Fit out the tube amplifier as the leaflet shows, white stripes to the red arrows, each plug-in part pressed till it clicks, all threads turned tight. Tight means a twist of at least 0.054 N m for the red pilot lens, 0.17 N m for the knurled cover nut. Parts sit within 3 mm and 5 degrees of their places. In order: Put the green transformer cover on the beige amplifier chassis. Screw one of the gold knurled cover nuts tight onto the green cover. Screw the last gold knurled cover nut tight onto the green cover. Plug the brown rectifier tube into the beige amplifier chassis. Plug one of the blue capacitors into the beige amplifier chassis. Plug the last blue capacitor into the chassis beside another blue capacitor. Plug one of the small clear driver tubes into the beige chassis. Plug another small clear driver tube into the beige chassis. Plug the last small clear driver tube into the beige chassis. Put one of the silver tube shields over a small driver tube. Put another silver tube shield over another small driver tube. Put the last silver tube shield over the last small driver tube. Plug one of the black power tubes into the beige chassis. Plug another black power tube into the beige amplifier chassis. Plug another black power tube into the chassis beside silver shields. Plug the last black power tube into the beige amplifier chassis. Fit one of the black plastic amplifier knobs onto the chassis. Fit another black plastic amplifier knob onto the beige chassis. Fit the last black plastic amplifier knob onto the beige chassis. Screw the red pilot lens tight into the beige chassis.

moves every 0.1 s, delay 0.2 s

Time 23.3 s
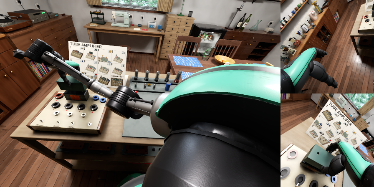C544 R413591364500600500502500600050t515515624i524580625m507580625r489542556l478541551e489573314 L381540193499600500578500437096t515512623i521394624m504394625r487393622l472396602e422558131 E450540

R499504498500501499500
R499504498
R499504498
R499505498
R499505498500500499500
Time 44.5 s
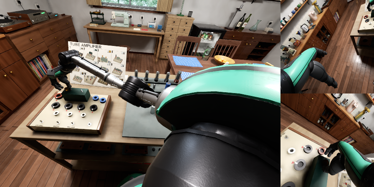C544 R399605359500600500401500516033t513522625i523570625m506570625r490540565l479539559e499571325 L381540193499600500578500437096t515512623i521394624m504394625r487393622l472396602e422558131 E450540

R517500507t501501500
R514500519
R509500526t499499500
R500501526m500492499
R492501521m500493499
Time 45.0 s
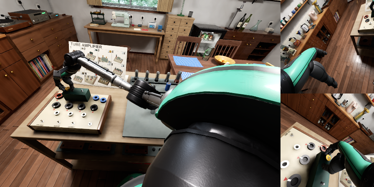C544 R405605363500600500401500516034t516525624i524574626m506574626r490540566l479539560e505572327 L381540193499600500578500437096t515512623i521394624m504394625r487393622l472396602e423558132 E450540

R486500507i499494499m500498500
R483499493i500498500m500501500
R486499481
R493499475i500501500
R502499474t505503500
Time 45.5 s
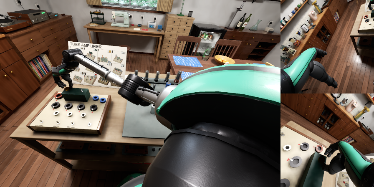C544 R399605364500600500401500516032t511522624i523568625m506569625r490540566l479539560e497568325 L381540193499600500578500437096t515512623i521394624m504394625r487393622l472396602e422558131 E450540

R509499480t507507500
R515500494t503504500
R517500507t500501500
R514500519
R508501526t499499500
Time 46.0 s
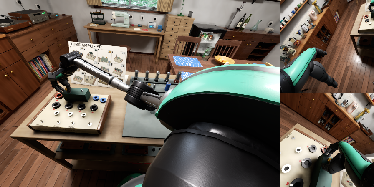C544 R404605358500600500401500516030t516525624i523569625m507572626r490540566l479539560e505574326 L381540193499600500578500437096t515512623i521394624m504394625r487393622l472396602e422558132 E450540

R500501526m499493498
R492501521i499496500m499493498
R486500507i499494500m500498500
R483499493i500498500m500500501
R486499481
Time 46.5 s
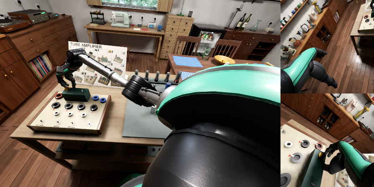C544 R402605367500600500401500516029t515524624i523569626m506568625r490540566l479539560e499568326 L381540193499600500578500437096t515512623i521394624m504394625r487393622l472396602e422558131 E450540

R493499475i500501500m500501500
R502500474
R509500480t506507500
R515500494e519509506
R517500507t500501500
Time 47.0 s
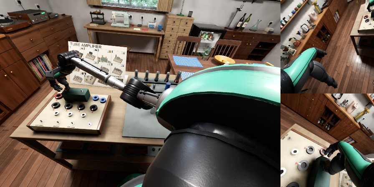C544 R400605357500600501401500516031t515524624i523569626m506569625r490540566l479539560e501573325 L381540193499600500578500437096t515512623i521394624m504394625r487393622l472396602e422558131 E450540

R514500519
R508500526
R500501526m499493498
R493501521m499493498
R486500507i499494499m500499500
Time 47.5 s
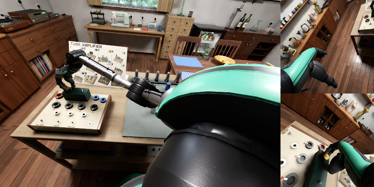C544 R405605365500600500401500516032t515525624i524574626m506570625r490540566l479539560e504570328 L381540193499600500578500437096t515512623i521394624m504394625r487393622l472396602e423558132 E450540

R482499493i500498500
R486499481i501500500
R494500477
R504500487t505503500i500501500
R511499500t507507500
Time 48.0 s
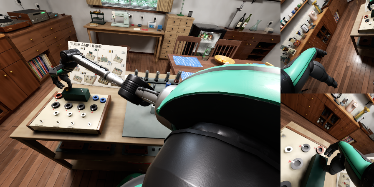C544 R399605362500600500401500516035t509519625i524569626m506569625r490540566l479539560e498569325 L381539193499600500578500437096t515512623i521394624m504394625r487393622l472396602e422558131 E450540

R509499505t505506499
R504500503t501502500
Rt499499500
hold
R501500498
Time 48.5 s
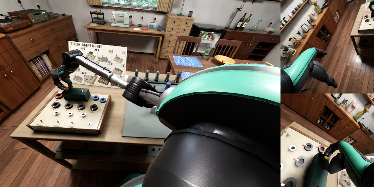C544 R402605362500600500401500516029t516525624i524569626m506569625r490540566l479539560e502571326 L381540193499600500578500437096t515512623i521394624m504394625r487393622l472396602e422558131 E450540

R506500492
R511500489
R511499502
R507500518
R500501524m499492498
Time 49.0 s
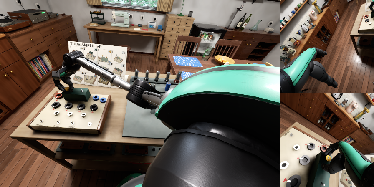C544 R405605360500600500401500516034t515524624i524570626m507576627r490540566l479539560e506573327 L381540193499600500578500437096t515512623i521394624m504394625r487393622l472396602e422558131 E450540

R492501521i499495499m499493498
R486500508i499494499m500498500
R482499493i500498500m500501500
R486499481
R493499475i500501500
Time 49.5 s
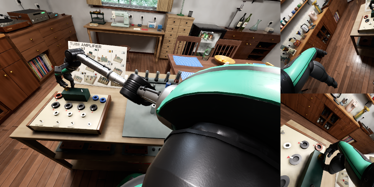C544 R400605366500600500401500516029t515524624i524568625m506568625r490540566l479539560e498567326 L381539193499600500578500437096t515512623i521394624m504394625r487393622l472396602e422558131 E450540

R502499474t505504500
R509499480t507507500
R515500494t502504499
R518500507t500501500
R514500519
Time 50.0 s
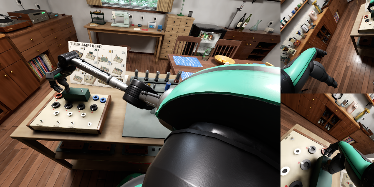C544 R402605357500600501401500517030t516525624i524569625m506569625r490540566l479539560e504574326 L381540193499600500578500437096t515512623i521394624m504394625r487393622l472396602e422558132 E450540

R508501527t499499500
R500501526m499492499
R492500520m500493499
R486500507i499494499m500499500
R483500493i500498500
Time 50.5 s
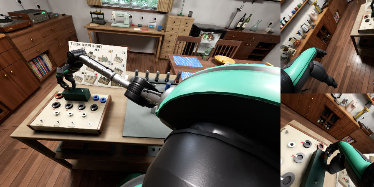C544 R403605367500600500401500516030t515524624i524570625m506568625r490540566l479539560e501569327 L381539193499600500578500437096t515512623i521394624m504394625r487393622l472396602e422558131 E450540

R486499482
R493499475i500501500
R502499474t505503500
R509499480t507507500
R515500494t502503500
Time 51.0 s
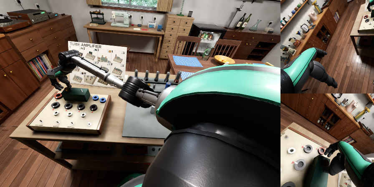C544 R399605358500600500401500516033t514522624i524569625m506569625r490540566l479539560e500571324 L381539193499600500578500437096t515512623i521394624m504394625r487393622l472396602e422558131 E450540

R517500507
R514500519t499500500
R508501526
R500501526m499493498
R492500521i499496500m500494499
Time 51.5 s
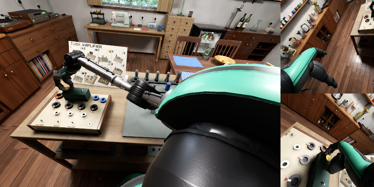C544 R405605363500600500401500516034t515525624i525573626m506574626r490540566l479539560e505572327 L381540193499600500578500437096t515512623i521394624m504394625r487393622l472396602e423558132 E450540

R486500507i499494500m500499500
R483499493i500498500
R486499481m500501500
R493499475i500501500
R502500474t505503500i500501500
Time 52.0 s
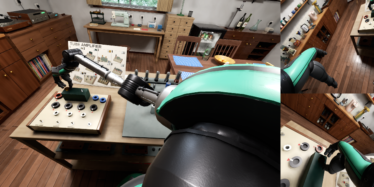C544 R399605363501600500401500516034t509520625i524568625m506569625r490540566l479539560e497568325 L381540193499600500578500437096t515512623i521394624m504394625r487393622l472396602e422558131 E450540

R509500480t507507500e518513502
R515500494t503504500
R517500507t500501500
R514500518
R508500526
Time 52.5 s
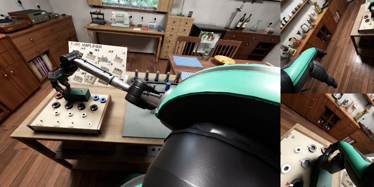C544 R404605358500600500401500516030t516525625i524569626m507571626r490540566l479539560e505574326 L381540193499600500578500437096t515512623i521394624m504394625r487393622l472396602e422558132 E450540

R500501526m499493499
R492501521m499493498
R486500507i499494499m500498500
R483499493i500498500m500501500
R486499482i500500499
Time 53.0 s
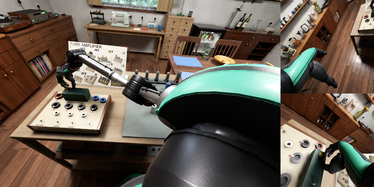C544 R401606367500600500401500516029t515525625i524569625m506568625r490540566l479539560e499568326 L381540193499600500578500437096t515512623i521394624m504394625r487393622l472396602e422558131 E450540

R493499475i500501500m500501500
R502500474
R509500480t507507499
R515500494t502503499
R517500507
